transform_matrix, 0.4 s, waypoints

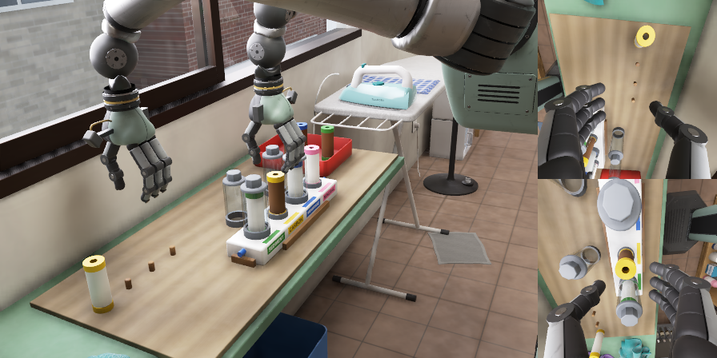R 488 54 1010, -1 0 -100, -100 1 1, 64, tips 0 -41 145, 23 40 147, 0 41 147, -23 39 146. L 621 326 1042, -1 1 -100, 100 0 -1, 65, tips 0 42 145, 23 -40 147, 0 -41 147, -23 -40 146. Base. Camera -44 979 1424, 47 -79 -39, -87 -49 -6
right matrix: -0.011 -1.000 -0.006 0.488 -1.000 0.011 0.001 0.054 -0.001 0.006 -1.000 1.010; gripper: 0.064; thumb: 0.000 -0.041 0.145; index: 0.023 0.040 0.147; middle: 0.000 0.041 0.147; ring: -0.023 0.039 0.146
left matrix: 0.002 1.000 -0.008 0.621 1.000 -0.002 0.006 0.326 0.006 -0.008 -1.000 1.042; gripper: 0.065; thumb: 0.000 0.042 0.145; index: 0.023 -0.040 0.147; middle: 0.000 -0.041 0.147; ring: -0.023 -0.040 0.146
base: 0.000 0.000 0.000

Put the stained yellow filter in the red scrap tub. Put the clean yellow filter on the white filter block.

right matrix: -0.010 -1.000 -0.003 0.488 -1.000 0.010 0.006 0.054 -0.006 0.003 -1.000 0.996; thumb: 0.000 -0.042 0.144; ring: -0.023 0.040 0.147
left matrix: 0.003 1.000 -0.003 0.647 1.000 -0.003 0.001 0.414 0.001 -0.003 -1.000 1.004; gripper: 0.064; ring: -0.023 -0.039 0.146
